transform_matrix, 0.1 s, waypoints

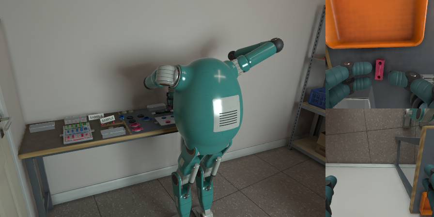R 251 -422 221, 0 -1 -100, 0 100 -1, 126, tips 0 -75 146, 12 74 147, -12 74 147. L 507 -51 17, 8 -1 -100, -98 17 -8, 21, tips 0 20 129, 12 -18 131, -12 -18 131. Base. Camera -1058 795 722, 83 -41 -38, -44 -90 1
right matrix: -1.000 0.001 0.002 0.251 0.001 1.000 -0.009 -0.422 -0.002 -0.009 -1.000 0.221; gripper: 0.126; thumb: 0.000 -0.075 0.146; index: 0.012 0.074 0.147; middle: -0.012 0.074 0.147
left matrix: -0.166 -0.983 0.076 0.507 -0.986 0.166 -0.011 -0.051 -0.002 -0.077 -0.997 0.017; gripper: 0.021; thumb: 0.000 0.020 0.129; index: 0.012 -0.018 0.131; middle: -0.012 -0.018 0.131
base: 0.000 0.000 0.000

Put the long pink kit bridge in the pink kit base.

right matrix: -1.000 0.001 0.002 0.251 0.001 1.000 0.001 -0.422 -0.002 0.001 -1.000 0.220
left matrix: -0.183 -0.980 0.076 0.510 -0.983 0.182 -0.012 -0.050 -0.002 -0.077 -0.997 0.010
base: 0.000 0.001 -0.001
